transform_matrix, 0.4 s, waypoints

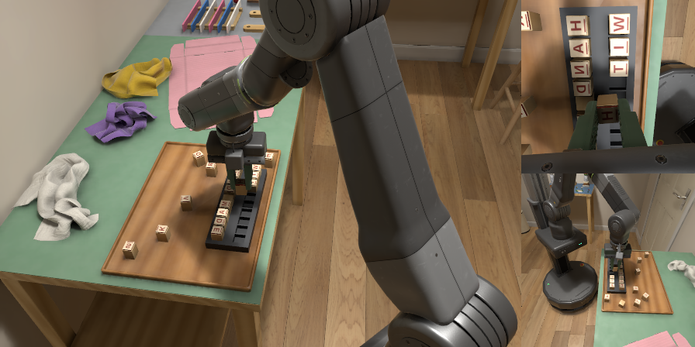R 552 7 879, 0 0 -100, -66 -75 0, 21. Base. Camera -50 338 1552, 61 -39 -69, -58 -82 -5
matrix: 0.752 -0.660 -0.001 0.552 -0.660 -0.752 0.002 0.007 -0.002 -0.001 -1.000 0.879; gripper: 0.021
base: 0.000 0.000 0.000

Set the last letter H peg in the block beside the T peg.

matrix: 0.707 -0.707 0.001 0.553 -0.707 -0.707 -0.003 -0.013 0.003 0.001 -1.000 0.878; gripper: 0.000
